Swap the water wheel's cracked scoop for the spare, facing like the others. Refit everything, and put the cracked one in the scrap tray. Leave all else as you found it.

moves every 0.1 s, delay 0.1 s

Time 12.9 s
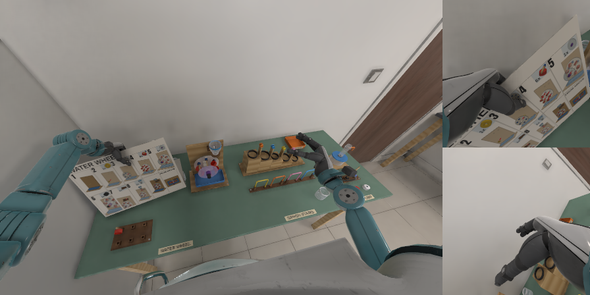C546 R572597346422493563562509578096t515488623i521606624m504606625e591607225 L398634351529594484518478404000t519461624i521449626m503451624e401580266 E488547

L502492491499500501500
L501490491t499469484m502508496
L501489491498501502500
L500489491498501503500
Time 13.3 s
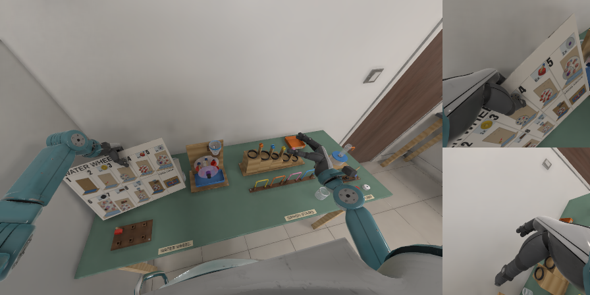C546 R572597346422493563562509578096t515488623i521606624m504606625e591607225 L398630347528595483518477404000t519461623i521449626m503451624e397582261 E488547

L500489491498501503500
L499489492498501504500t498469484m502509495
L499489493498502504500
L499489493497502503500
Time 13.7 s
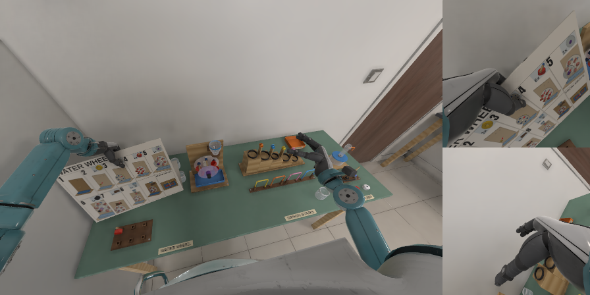C546 R572597346422493563562509578096t515488623i521606624m504606625e591607225 L398626343522595480518476405000t519461623i521449626m505450625e394581258 E488547

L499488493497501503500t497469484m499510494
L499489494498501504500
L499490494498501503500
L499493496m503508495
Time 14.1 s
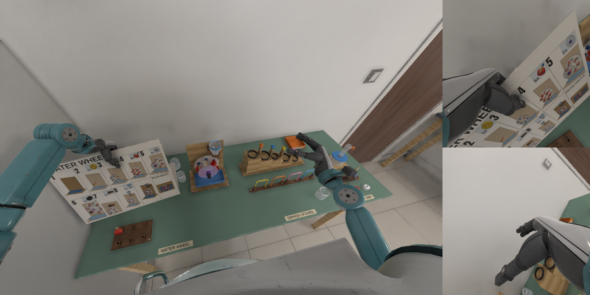C546 R572597346422493563562509578096t515488623i521606624m504606625e591607225 L397622340517596476517474405000t518461624i521449626m502451624e393580257 E488547

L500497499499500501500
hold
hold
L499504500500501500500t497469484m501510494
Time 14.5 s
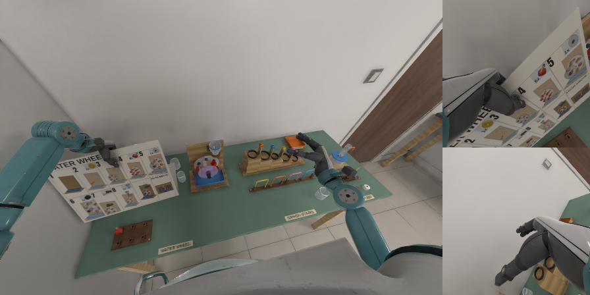C546 R572597346422493563562509578096t515488623i521606624m504606625e591607225 L397621339515596475518473405000t518461624i521449626m504450625e392579257 E488547

L499509499500502500500
L499511499500503501500
L499511500500503501500
L498511500500502501500
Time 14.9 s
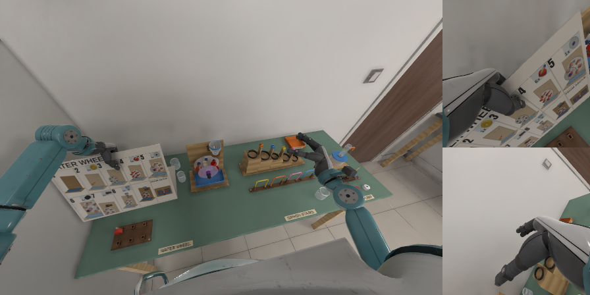C546 R572597346422493563562509578096t515488623i521606624m504606625e591607225 L397625339514596475515473405000t517461624i521449626m502450624e392580256 E488547

L498511499500502501500
L499511499499502501500t496469483
L499510500500502500500
L499505500500502500500
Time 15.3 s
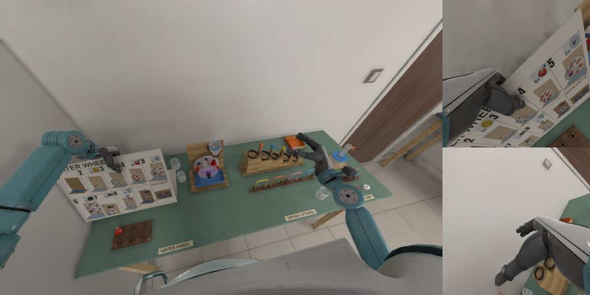C546 R572597346422493563562509578096t515488623i521606624m504606625e591607225 L396630339512596474512473405000t517461624i521449626m502450624e393581256 E488547

hold
hold
hold
L501499500500499501500t496469484m503511493
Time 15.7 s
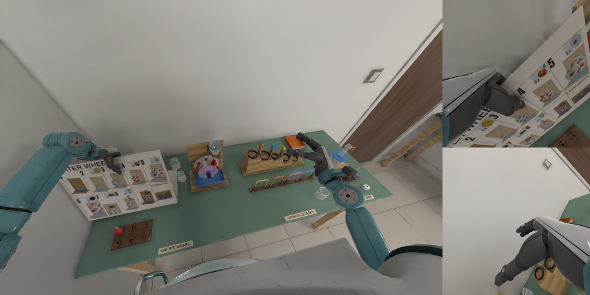C546 R572597346422493563562509578096t515488623i521606624m504606625e591607225 L396631339512596474511473404000t516461623i521449626m502450624e394582256 E488547

hold
L500500499500499501500
L500500499499498501500
L501500498499498501500
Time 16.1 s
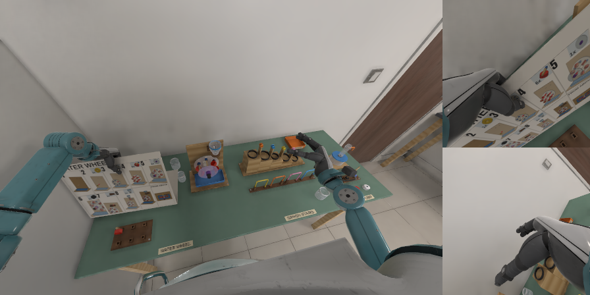C546 R572597346422493563562509578096t515488623i521606624m504606625e591607225 L396631339511596474513473405000t515461624i521450625m505449625e394582256 E488547

L501500499500498502500
L500501498500498502500
L501500499499498501500
Lt501470484m500514492
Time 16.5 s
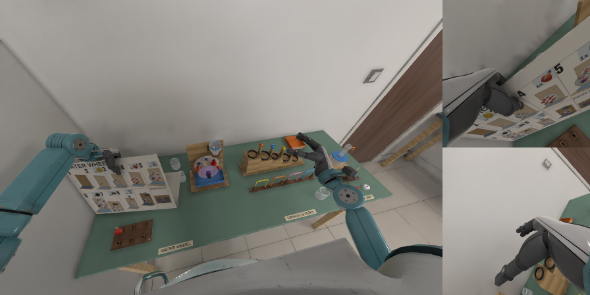C546 R572597346422493563562509578096t515488623i521606624m504606625e591607225 L396631338510596474516473405000t512461623i521451625m505447625e394582255 E488547

hold
hold
L500500499i498520489
L500503499t504469485
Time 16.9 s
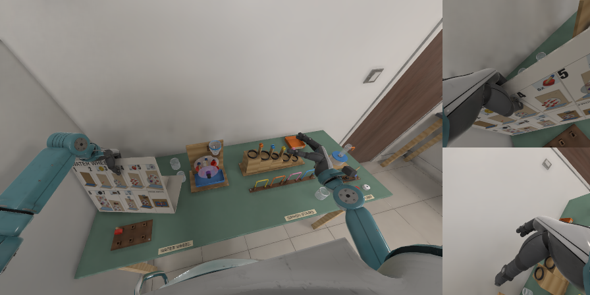C546 R572597346422493563562509578096t515488623i521606624m504606625e591607225 L396631338510596473517472405000t511461623i521452625m507447625e394582256 E488547

L500507500
L500509500
L500509500t506469484i498519490m498515491
L500509500
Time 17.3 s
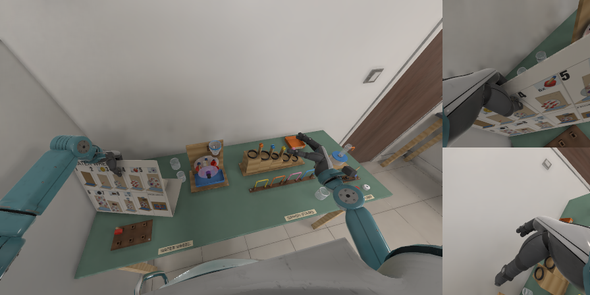C546 R572597346422493563562509578096t515488623i521606624m504606625e591607225 L396634338510596473517472405000t511461623i521452625m507448625e394583255 E488547

L500510500
L500509500t508469485
L500509500
L500509500
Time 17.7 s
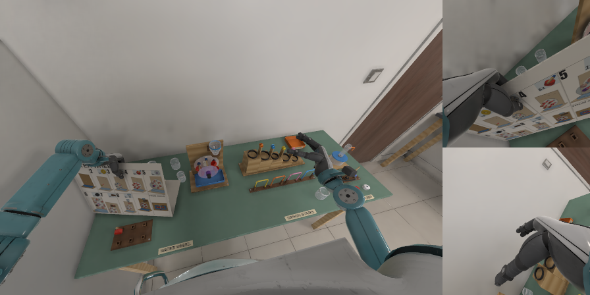C546 R572597346422493563562509578096t515488623i521606624m504606625e591607225 L396639338510596473517472405000t510461623i521452625m504448625e395585255 E488547

L499509501
L497509503t509469484m502514492
L494509505500499500500
L493509506
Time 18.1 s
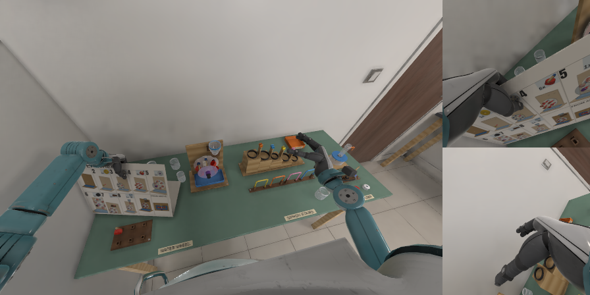C546 R572597346422493563562509578096t515488623i521606624m504606625e591607225 L397641340511596474516473405000t511461623i521452625m502448625e397585257 E488547

L492509506m504513493
L491510506
L491511506
L491511504
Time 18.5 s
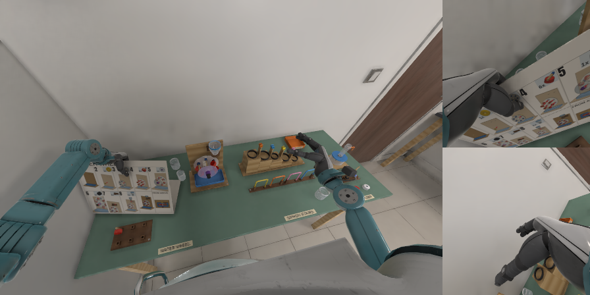C546 R572598346422493563562509578096t515488623i521606624m504606625e590607225 L396643345511596475516473405000t512461623i521451625m502448625e399584262 E488547

L491511502499499501500
L491509499
hold
Lt508469485i497522489m504514492
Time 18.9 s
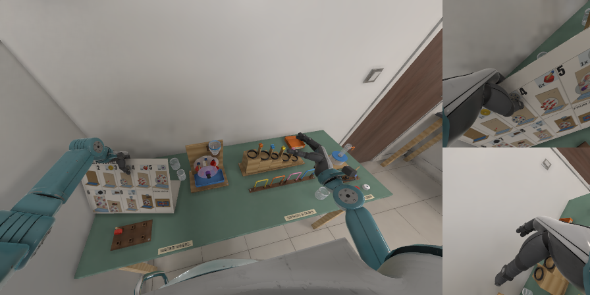C546 R572598346422493563562509578096t515488623i521606624m504606625e590607225 L396644347511596475517473405000t513461623i521451625m502448625e402582265 E488547

hold
Lt506476490i498517492m504512494
L496504497t502491497i499506497m502504498
L500501500t499500500i500499500m499499500
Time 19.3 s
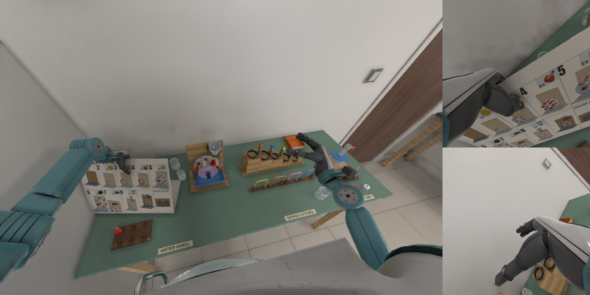C546 R572598346422493563562509578096t515488623i521606624m504606625e590607225 L396644347511596474517473405000t514461623i521450625m504448625e402582266 E488547

L501500500t499501500i500499500
Lt499502500i500499500m499499500
L500500499t500502499i500499499m500499499
Lt500506500i500493500m500494499
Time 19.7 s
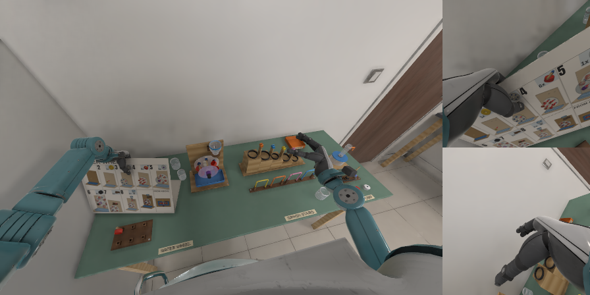C546 R572597346422493563562509578096t515488623i521606624m504606625e591607225 L397644347511596474517472405002t513463623i521448626m501445626e403582266 E488547

Lt501511501i500482500m500487499
L500499501t502515501i499479499m501483499
L500492505t502517501i500482500m502483501
L501484509t501517500i500485500m502485501
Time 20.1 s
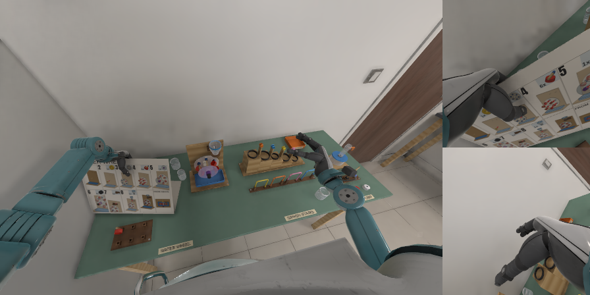C546 R572597346422493563562509578096t515488623i521606624m504606625e591607225 L397644348511596474517472406032t514476624i521429625m502430624e403582266 E488547

L501478512t500511500
L500477513t500504500m501495500
L500476513
L501476513
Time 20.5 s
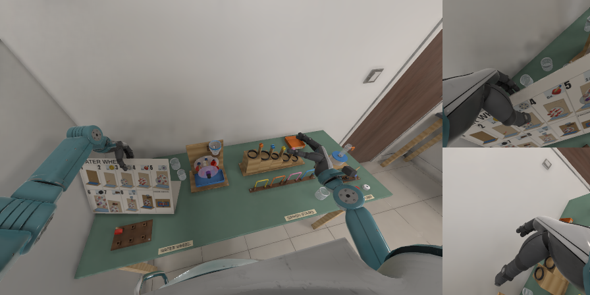C546 R572597346422493563562509578096t515488623i521606624m504606625e591607225 L397634353511596474517472405056t515489624i521418625m504418625e404578270 E488547

L500476514
L502477513501500500500
L511480508505502499500
L521484503510504499500e487514482
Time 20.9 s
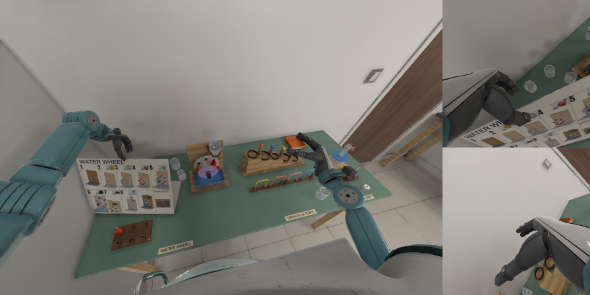C546 R572597346422493563562509578096t515488623i521606624m504606625e591607225 L398624358511596475517474405056t515488624i521418625m504418625e406571276 E488547

L529491496515505498500
L535497491517506498500
L537501489518506498500
L538502489518505499500
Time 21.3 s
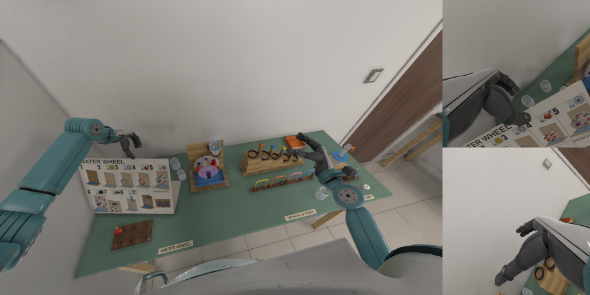C546 R572597346422493563562509578096t515488623i521606624m504606625e591607226 L411621357511599497509496400056t515488624i521418625m504418625e400580265 E488547

L538502488518505500500
L538503487519505501500
L537504487519505502500
L538505486518505503500
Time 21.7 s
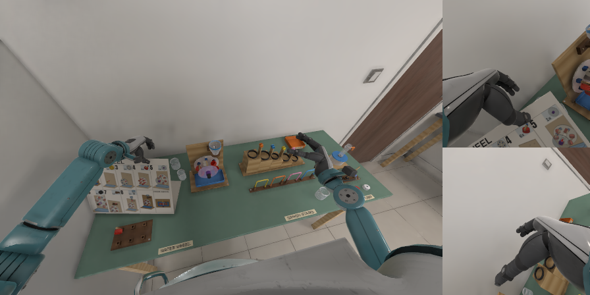C546 R572597346422493563562509578096t515488623i521606624m504606625e591607225 L427622353511597524501524403056t515488624i521418625m504417625e400592251 E488547

L539507484518505502500
L540509483519505502500
L540511482519506501500
L540512481518506501500
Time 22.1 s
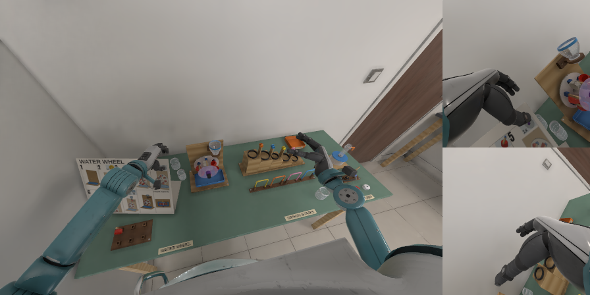C546 R572597346422493563562509578096t515488623i521606624m504606625e591607225 L444624347510587549493550414056t515488624i521418625m504417625e407603238 E488547

L537513482516506501500
L533512484514505501500
L524509488510504500500
L515506492506502500500
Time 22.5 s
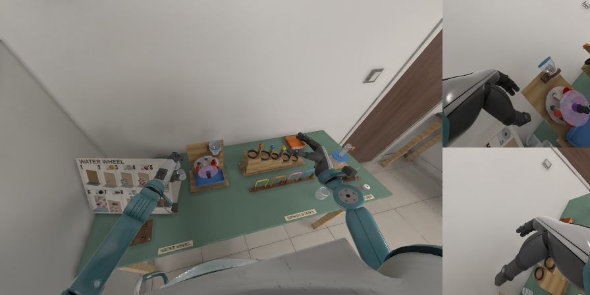C546 R572597346422493563562509578096t515488623i521606624m504606625e591607225 L460629340514574566486568428056t515488624i521418625m504417625e421612225 E488547

L507504497503501500500
hold
hold
hold
R500502500 L500502499
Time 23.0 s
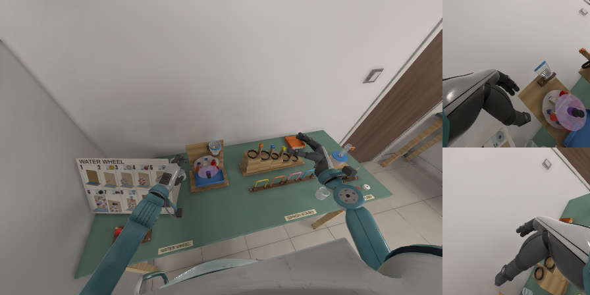C546 R572597346422493563562509578096t515488623i521606624m504606625e591607225 L462630339515571569485571431056t515488624i521418625m504417625e426614222 E488547

R500507500e503506500 L500507500e501507499
R500515500e504513500 L500515500e502516499
R500522500e505517500 L500522500e503522499
R500526500e508516500 L500525500e505523498
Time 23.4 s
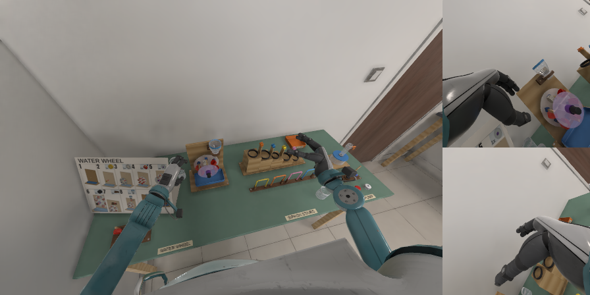C546 R572598346422493563562509578096t515488623i521606624m504606625e592607225 L463630339515571569485571431056t515488624i521418625m504417625e426614221 E488547

R500525500e508516500 L500525500e504522499
R500523500e506516500 L500523500e503521500
R500520500e503517500 L500520500e502521500
R500520500e503517500 L500520500e502521500
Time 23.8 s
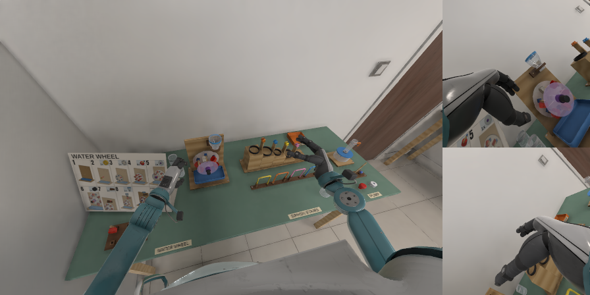C546 R572599344422493563562509578096t515488623i521606624m504606625e595605224 L463632337515571569485571431056t515488624i521418625m504417625e428614219 E488547

R500520500e504517500 L500520500e501521500
R500520500e503518500 L500520500e501521500
R500520500e503518500 L500520500e501521500
R500520500e503517500 L500520500e502521500
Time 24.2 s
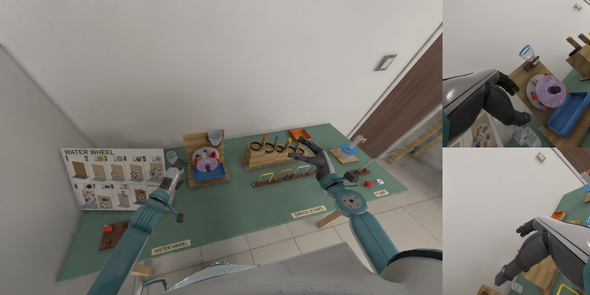C546 R573599343422493563562509578096t515488623i521606624m504606625e597604222 L463632336515571569485571431056t515488624i521418625m504417625e429614217 E488547

R500517500e502517500 L500517500e502521500
R500510500e500516500 L500510500e501518500
hold
hold
